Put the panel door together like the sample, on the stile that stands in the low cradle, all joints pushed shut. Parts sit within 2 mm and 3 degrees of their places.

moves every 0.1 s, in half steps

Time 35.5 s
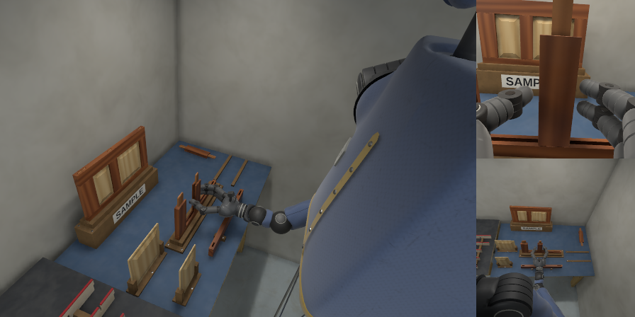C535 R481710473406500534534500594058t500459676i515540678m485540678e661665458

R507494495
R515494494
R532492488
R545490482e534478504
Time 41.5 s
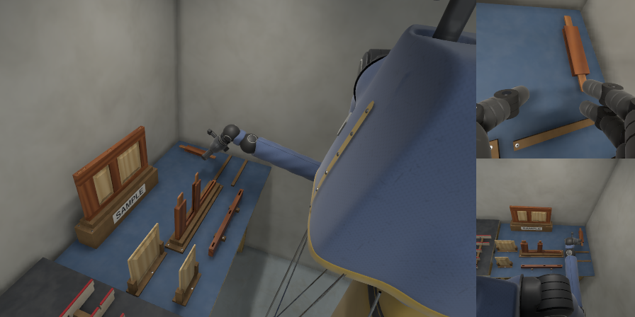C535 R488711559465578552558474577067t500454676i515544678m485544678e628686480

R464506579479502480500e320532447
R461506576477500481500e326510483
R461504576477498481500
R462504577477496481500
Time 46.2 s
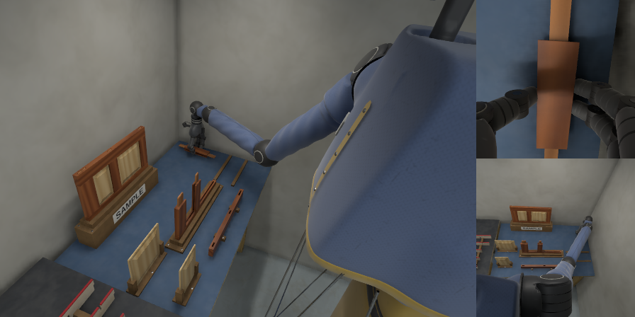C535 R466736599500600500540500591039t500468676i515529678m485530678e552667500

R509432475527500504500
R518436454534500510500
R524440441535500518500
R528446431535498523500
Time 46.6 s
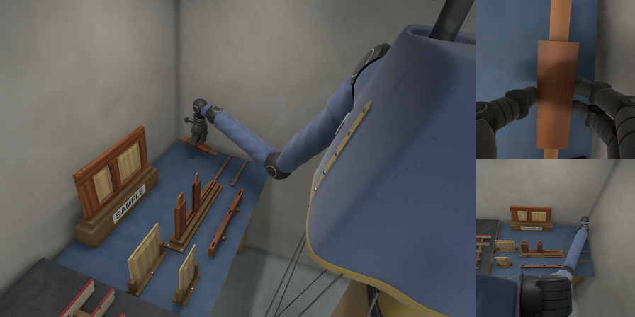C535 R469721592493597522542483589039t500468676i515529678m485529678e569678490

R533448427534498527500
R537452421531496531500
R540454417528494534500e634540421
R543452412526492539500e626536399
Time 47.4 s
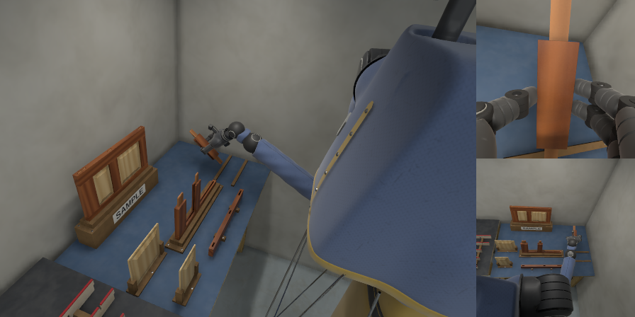C535 R485701558446566552547473584039t500468676i515529678m485529678e623693450

R561460392517486554500e635482363
R559466393512484553500
R553472401508482548500e624460412
R548478410507482545500e624454444
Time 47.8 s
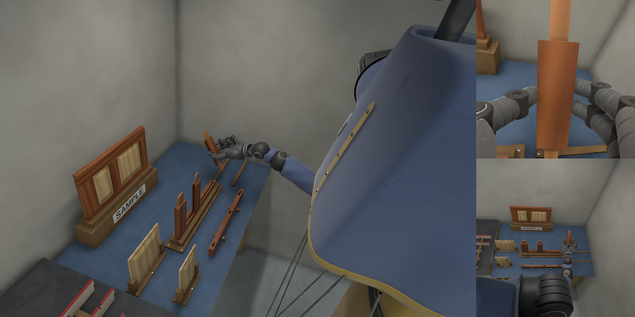C535 R496694537422538550547482586039t500468676i515529678m485529678e649688425

R548484410505482545500e615450454
R552490404501480547500e602450447
R541500413499478546500
R526512434497480540500
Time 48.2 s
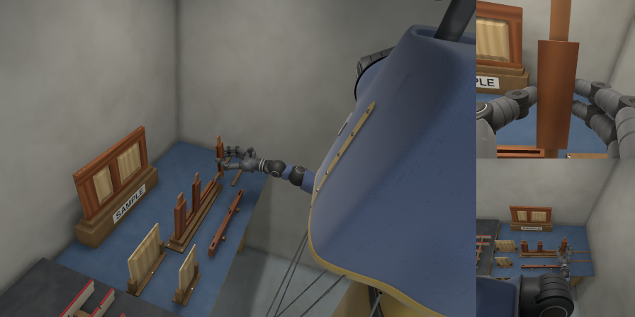C535 R505691519409511540539494592039t500468676i515529678m485529678e669678414

R511512463496486527500
R502508484
hold
hold
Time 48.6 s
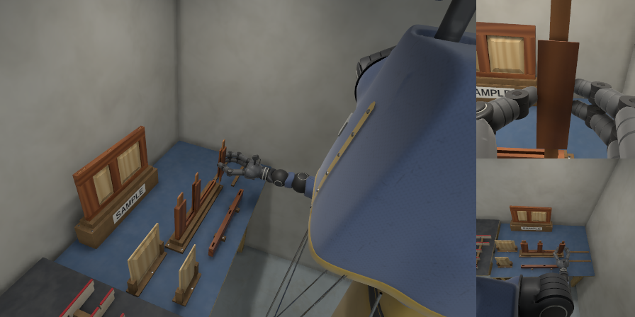C535 R507693514406500534534500594039t500468676i515529678m485529678e671677414

hold
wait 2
R497500499
hold
hold
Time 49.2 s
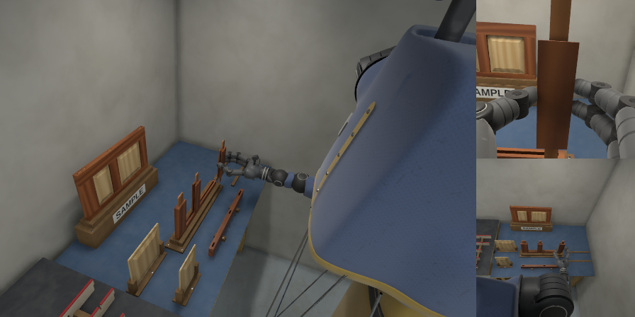C535 R506693514406500534534500594039t500468676i515529678m485529678e671677414

hold
R484502504
R472508511500502500500
R464510517
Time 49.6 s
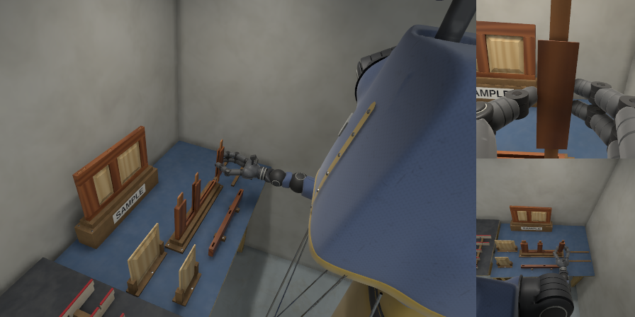C535 R503694515406500534534500594039t500468676i515529678m485529678e668679415

R465512516500504500500
R475508512
R487508505
R496510500e502502516
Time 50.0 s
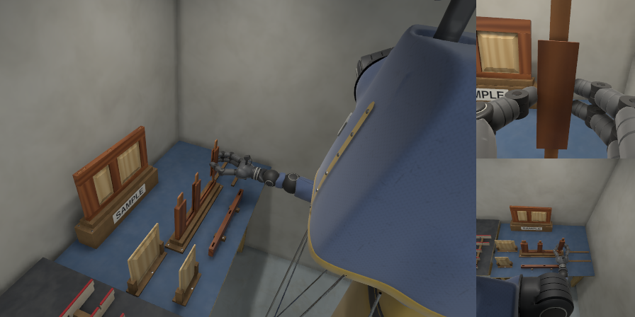C535 R498696518407500536536500593039t500468676i515529678m485529678e663682417

R499512498e512498525
R501512497e517494528
R501512497e514494525
R499514498e509498518
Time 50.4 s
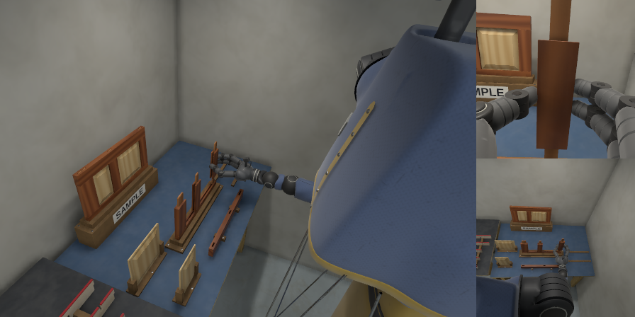C535 R498699518407500536536500593039t500468676i515530678m485529678e665681421

R499520498
R499526496
R501530497
R499532498
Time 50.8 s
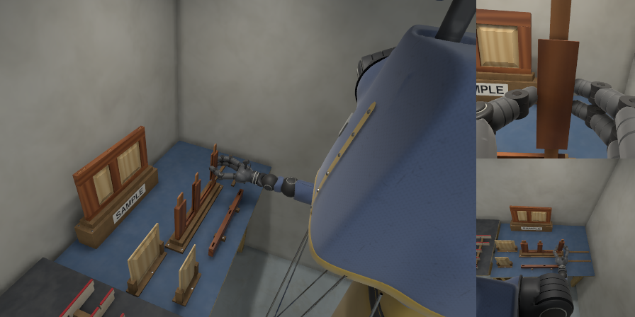C535 R498702518407499536536500593039t500468676i515530678m485529678e665681422

R499534498
R499530496
R501530497
R501528497
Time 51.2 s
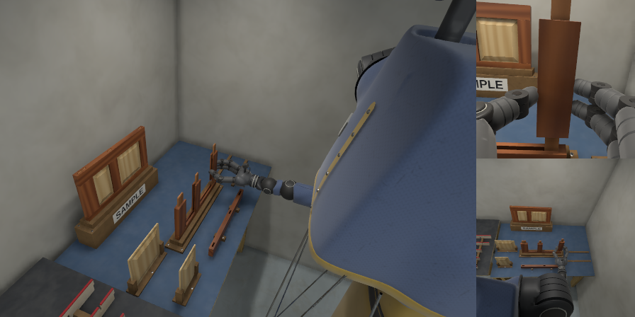C535 R498708518407499536536500593039t500468676i515530678m485529678e664682423

R501524497
R499518496
hold
hold
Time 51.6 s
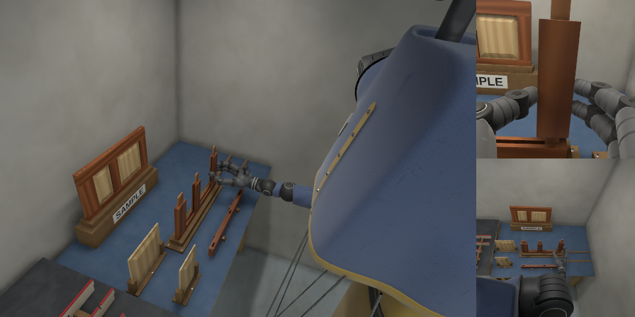C535 R498710518407499536536500593039t500468676i515530678m485529678e664682423

R501506497
Rt500516496i500486496m500486496
Rt500506499i500495499m500495499
R501504497t500499500i500501500m500501500
Rt500498500i500502500m500502500
R499496498t500504499i500497499m500497499
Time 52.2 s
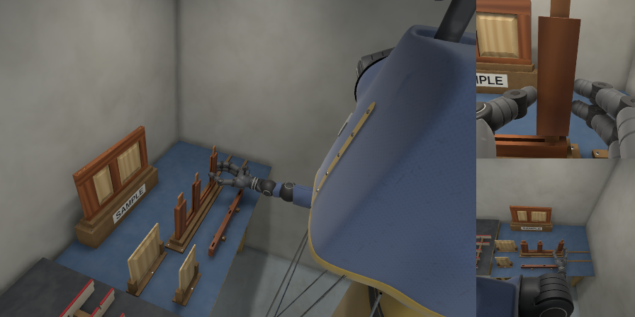C535 R498711518407500536536500593043t500466676i515531678m485531678e664682423

R501478497t500513497i500490498m500490498
R505460496t500521494i500483496m500483496
R505464496t500523493i500482495m500482495
R501476497t500523492
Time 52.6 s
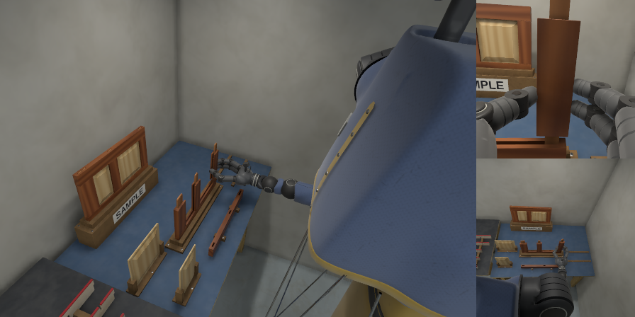C535 R498705518407501536536500593039t500467676i515529678m485529678e665681422

hold
R500494500
hold
R502498499
hold
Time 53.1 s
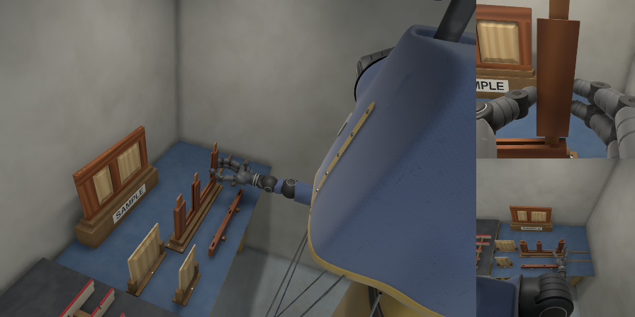C535 R498705518407500536536500593039t500467676i515529678m485529678e665681422

R502500499
R500506500
R500514500
R499518498
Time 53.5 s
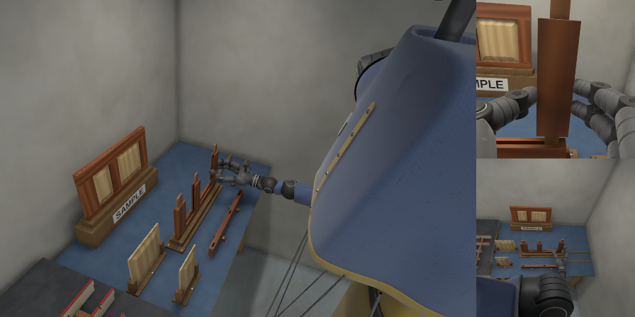C535 R498707518407500536536500593039t500468676i515529678m485529678e665681422

R501518497
R501518497
R501516497
R501514497
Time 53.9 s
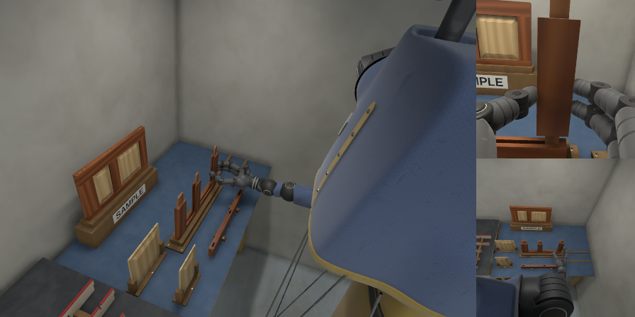C535 R499710518407499536536500593039t500468676i515529678m485529678e664681422

hold
hold
hold
R499510496
R497514497
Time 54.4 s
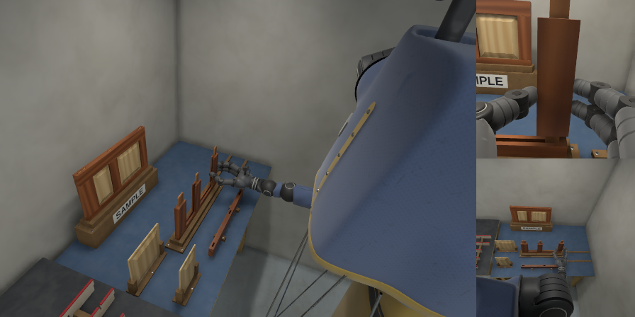C535 R498710518407499536536500593039t500468676i515529678m485529678e664682422

R499520498
R499522498
R501522497
R499522498
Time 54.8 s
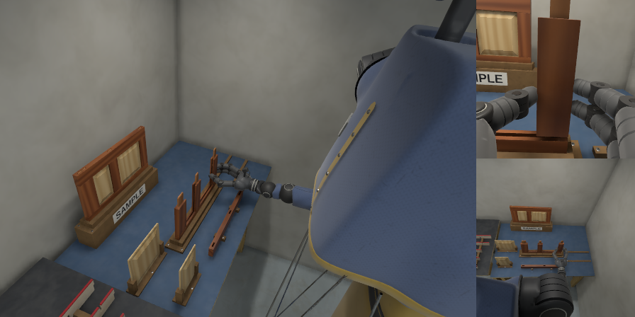C535 R498713518407499536536500593039t500468676i515529678m485529678e663682422

R501522497
R501520497
R500516496
hold
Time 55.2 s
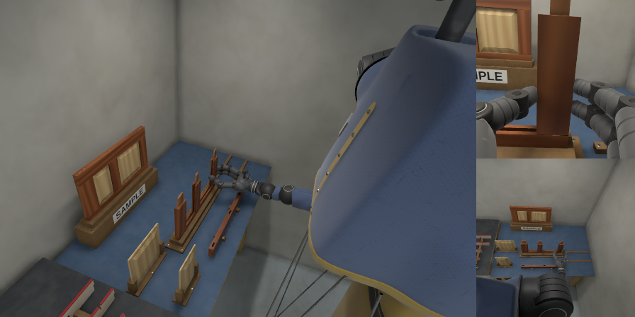C535 R498715518407499536536500593039t500468676i515529678m485529678e663682423

hold
R499506498
R499504498t500517495i500487496m500487496
R501502497t500506499i500496499m500495499
Rt500499500i500501500m500501500
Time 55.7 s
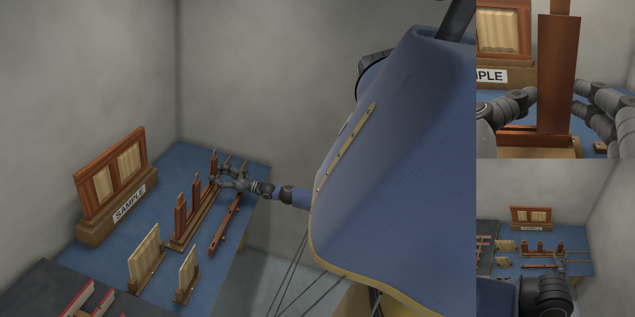C535 R498715518407500536536500593040t500467676i515530678m485530678e663682423

Rt500498500i500502500m500502500
Rt500497500i500503500m500503500
Rt500496500i500504500m500504500
Rt500492500i500508500m500508500
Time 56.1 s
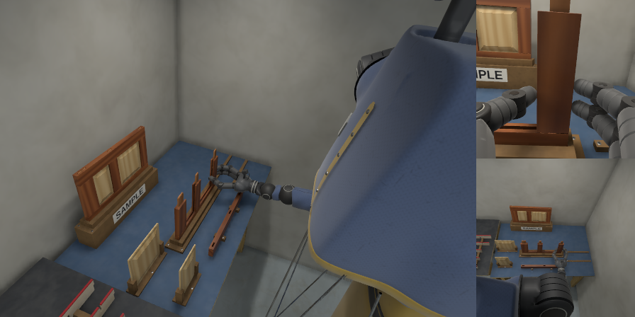C535 R498716518407500536536500593047t500464676i515533678m485533678e663682422

Rt500495500i500507500
hold
R499498498
hold
hold
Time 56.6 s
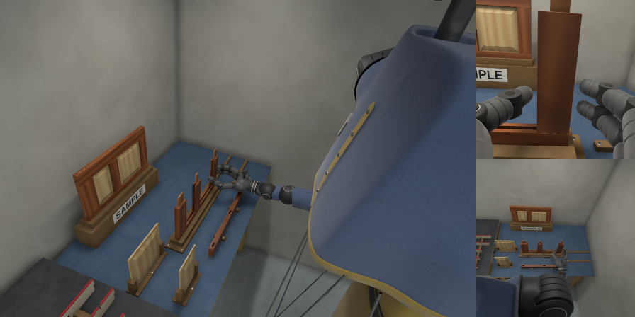C535 R498716518407500536536500593058t500459676i515540678m485540678e663682422

R501496497
R505496496
R512496493
R532492487
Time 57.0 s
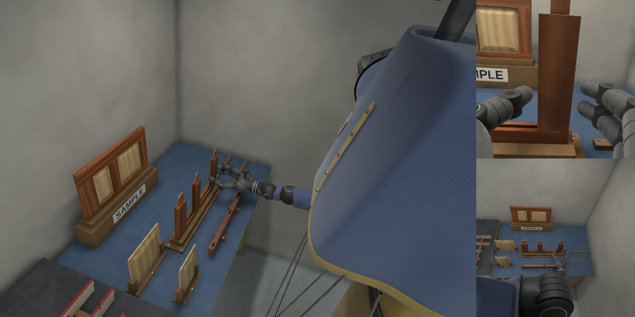C535 R500715517407500536536500593058t500459676i515540678m485540678e664682422

R547488477503496501500t500504500i500496500m500496500
R555480448513482506500t500511500i500489500m500489500
R553472421523466510500t500505499i500496499m500495499
R536466402531456513500t500502500i500498500m500498500
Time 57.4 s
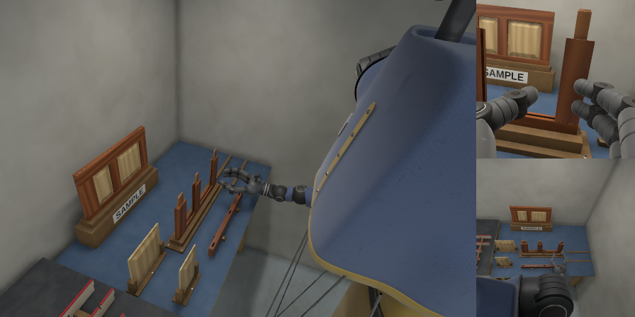C535 R511711505402493521521491597044t500466676i515533678m485533678e677675424

R518462392536450516500t500502500i500498500m500498500
R502462390539448517500t500511498i500491499m500491499
R493464389541448516500t500502500i500498500m500497500
R485464392545448515500t500504499i500497499m500497499
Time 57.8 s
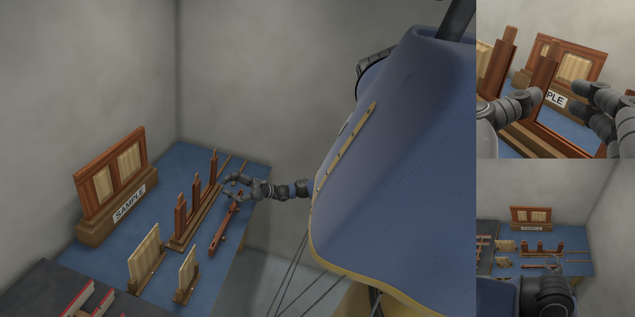C535 R511703482403482483490465593035t500471675i515529677m485528678e687668448

R483464397545448517500t500510498i500492498m500492498
R481468404545448517500t500502500i500498500m500498500
R479472409545450517500t500505499i500495499m500495499
R476470413548452518500t500493502i500504502m500505502
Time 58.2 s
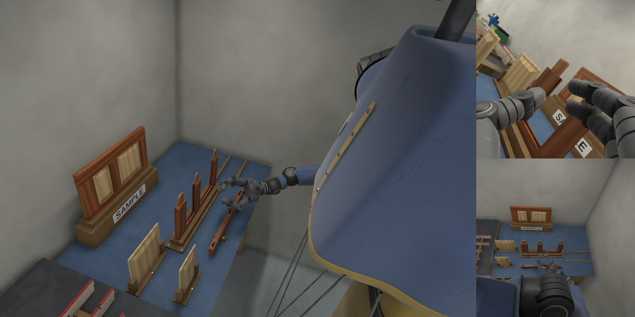C535 R507696461417483447468436569025t500476675i515524676m485524677e682663480

R473470416548452518500
R473472420546452518500
R474474424546452518500m500502500
R474476429544456519500e388482609
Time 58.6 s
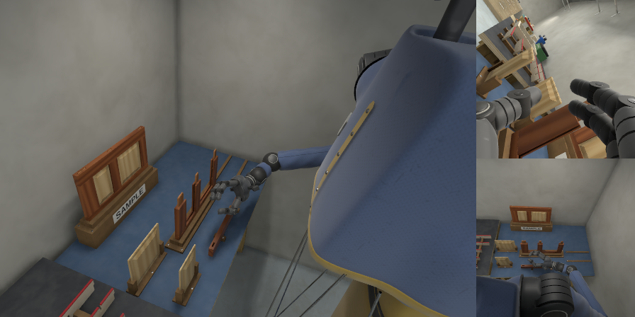C535 R502691445440496420462414533035t500470676i515528678m485528678e664658509

R474478435542460518500e390488586
R476478440540462519500e388488576
R479480446537462518500
R478482449537464518500
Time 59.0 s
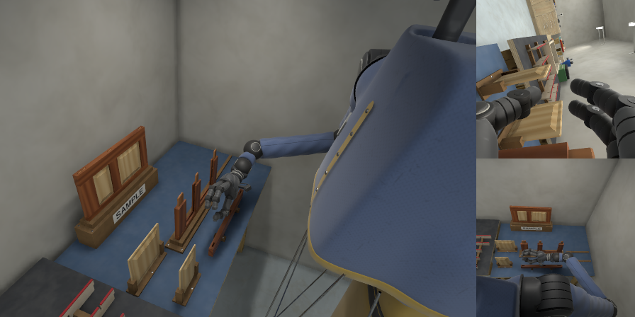C535 R498688432462512408469405500036t500470676i515528678m485529678e642657524

R477484453535464518500
R477484453535464518500
R478484455535464518500
R479486457533464519500
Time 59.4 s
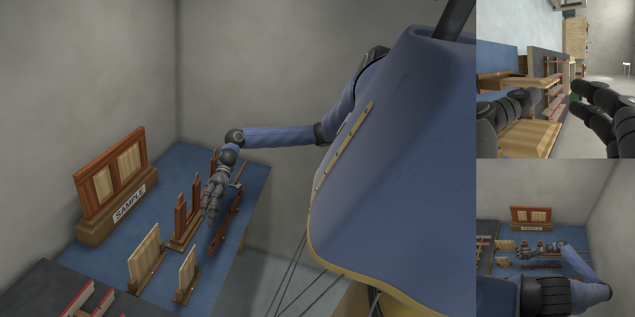C535 R494686423482531407486405471036t500470676i515528678m485529678e618655532

R477486459534464521500
R477486459534462521500
R477486458534462521500
R477488458534462521500
